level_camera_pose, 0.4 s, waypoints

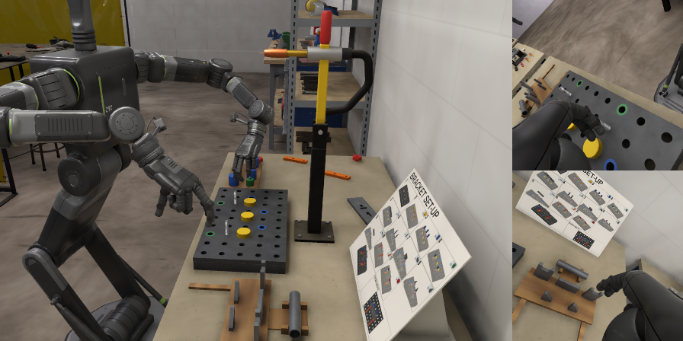R -153 448 819, 0 100 0, 96 0 -28, 96, tips 15 -12 123, 24 105 124, 6 106 125, -10 40 66, -22 39 60. L -40 591 1371, 1 100 0, 46 -1 89, 46, tips 15 -16 125, 24 -77 125, 7 -77 125, -10 -40 66, -21 -39 59. Base. Camera 670, 0 39 92, 100 0 0
R462612455500600500596500472096t500500500i500500500m500500500r500500500l500500500 L490648593501600500546499589046t500500500i500500500m500500500r500500500l500500500 B500500500

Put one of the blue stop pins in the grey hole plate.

Ri499500500 L479656627500600500568500574046r500499500l501500500
